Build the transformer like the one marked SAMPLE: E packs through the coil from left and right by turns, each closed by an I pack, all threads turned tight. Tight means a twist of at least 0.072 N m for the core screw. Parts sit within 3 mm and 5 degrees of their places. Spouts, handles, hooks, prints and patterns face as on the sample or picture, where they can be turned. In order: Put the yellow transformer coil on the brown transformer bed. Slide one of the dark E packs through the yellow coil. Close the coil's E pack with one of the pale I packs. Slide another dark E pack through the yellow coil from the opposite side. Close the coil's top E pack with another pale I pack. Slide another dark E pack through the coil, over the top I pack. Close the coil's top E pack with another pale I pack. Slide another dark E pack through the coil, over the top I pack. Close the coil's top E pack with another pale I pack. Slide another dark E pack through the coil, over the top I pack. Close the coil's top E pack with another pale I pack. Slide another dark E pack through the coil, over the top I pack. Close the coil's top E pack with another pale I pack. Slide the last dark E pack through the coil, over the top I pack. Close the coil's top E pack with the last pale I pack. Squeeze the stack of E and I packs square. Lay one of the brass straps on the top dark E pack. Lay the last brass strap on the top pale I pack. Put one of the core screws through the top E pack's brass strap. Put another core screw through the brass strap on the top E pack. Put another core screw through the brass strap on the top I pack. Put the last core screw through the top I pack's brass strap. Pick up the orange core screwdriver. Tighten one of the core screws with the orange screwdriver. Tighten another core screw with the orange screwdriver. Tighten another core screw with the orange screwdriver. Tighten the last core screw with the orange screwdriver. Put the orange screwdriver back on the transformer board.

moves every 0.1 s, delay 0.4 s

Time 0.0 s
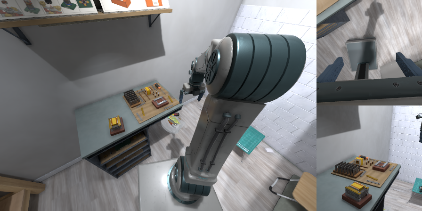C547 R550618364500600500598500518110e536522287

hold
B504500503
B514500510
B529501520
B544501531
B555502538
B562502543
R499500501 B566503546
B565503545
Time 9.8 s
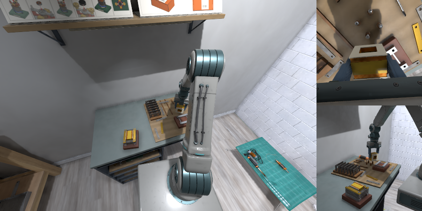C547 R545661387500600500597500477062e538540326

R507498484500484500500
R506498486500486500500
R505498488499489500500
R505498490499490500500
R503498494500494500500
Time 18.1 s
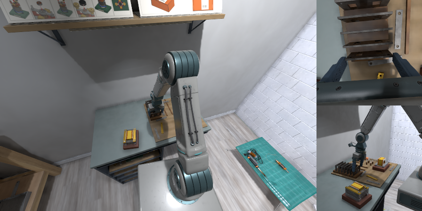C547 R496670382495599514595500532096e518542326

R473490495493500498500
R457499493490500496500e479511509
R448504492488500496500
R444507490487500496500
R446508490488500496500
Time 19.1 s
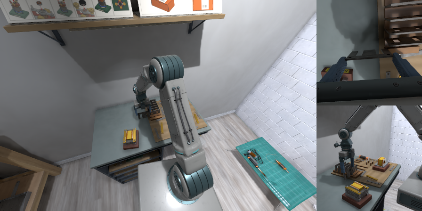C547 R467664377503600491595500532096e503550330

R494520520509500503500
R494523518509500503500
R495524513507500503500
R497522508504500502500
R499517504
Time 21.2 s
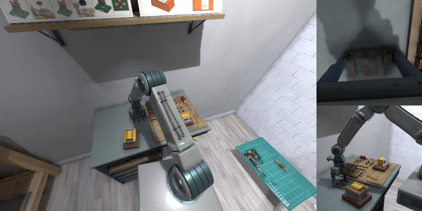C547 R459686382500600500595500532101e495562337

hold
R500500500500500500493
hold
hold
hold
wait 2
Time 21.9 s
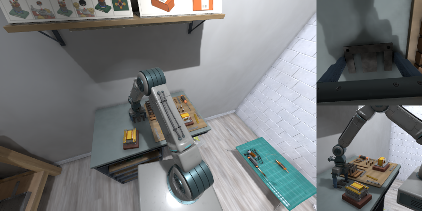C547 R460686381501600500595499532095e495561336

R500490500
R500479500
R501463500
R506454500
R519455502
R534465503
R548480504
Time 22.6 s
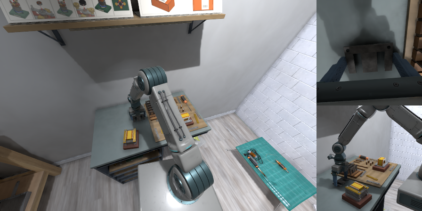C547 R460681380501600500595499532096e496559335

R554492504
R556499504
R556500505
R556499504
R557499504
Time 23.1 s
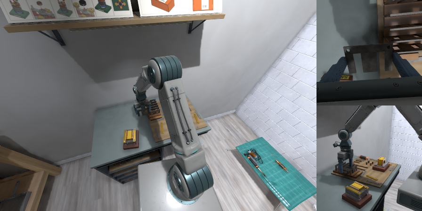C547 R474664382501600500595499532096e506546328

R557499504
R557500504500501499500
R556499505
R556500504
R557500504
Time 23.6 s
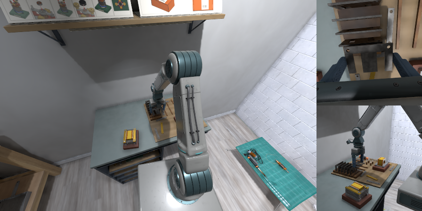C547 R506664384500600499595500532096e524542328

R557500504
R554501505500501500500
R549505504
R533513502
R516519499
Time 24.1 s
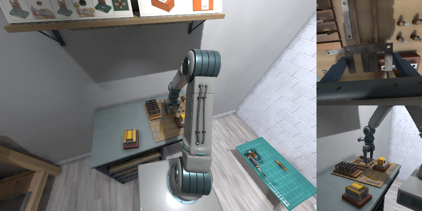C547 R534664386501600500595499531096e538541327

R504516496
R501509494
R501503496
hold
hold
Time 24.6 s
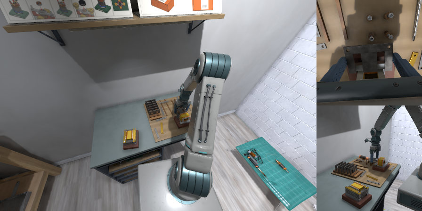C547 R548670387501600499595500530096e545545330

hold
hold
R500500499
R500500499501500500500
R500500499
hold
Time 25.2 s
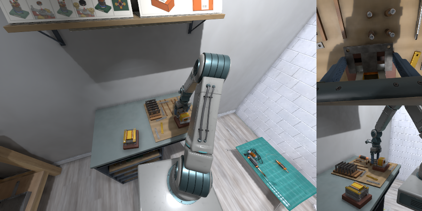C547 R549672386501600499595499530096e546545331

R500500500
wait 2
R502499494
R504499488
R505499482
R506500480
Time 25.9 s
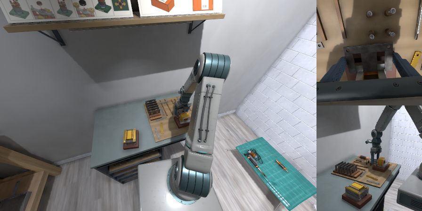C547 R549672385501600500595499530096e546545331

R506501481
R505501484
R504501488
R503501492
R501501496
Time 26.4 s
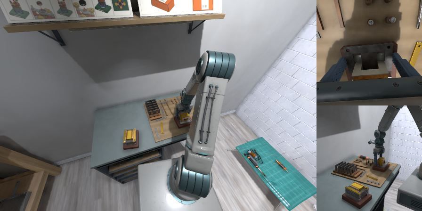C547 R551672378501600500595499530096e547543328

hold
R500500499500500500497
hold
hold
hold
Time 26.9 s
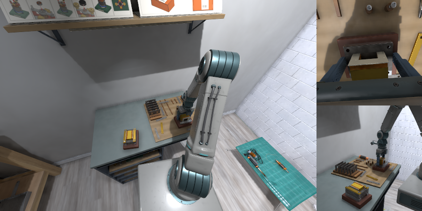C547 R552673374501600500595499530096e548541326

hold
R500500500500500500508
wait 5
R500489500
R501478499
R505464494
R512459487
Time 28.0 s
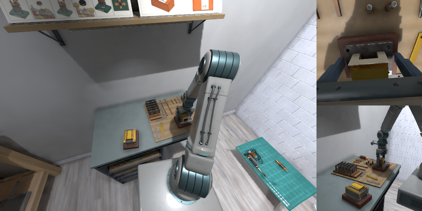C547 R552673374501600500595499530104e548541325

R524467476
R533485465
R536507461499501501500
R532522466
R520536478
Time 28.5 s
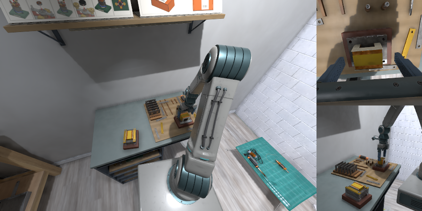C547 R555658370501600501595499530104e548532312

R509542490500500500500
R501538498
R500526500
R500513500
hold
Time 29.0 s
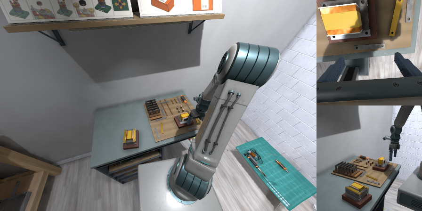C547 R569664356500600500596500529104e554533310

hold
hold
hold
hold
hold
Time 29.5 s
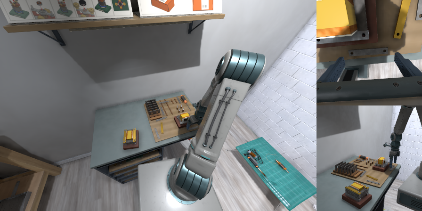C547 R570676355500600500596500529104e558539318

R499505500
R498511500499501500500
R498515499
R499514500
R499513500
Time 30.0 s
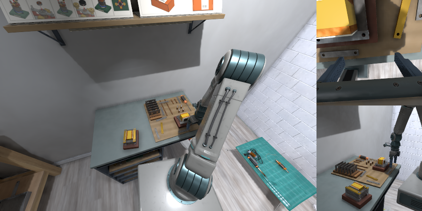C547 R570676355500600500596500529104e558539318

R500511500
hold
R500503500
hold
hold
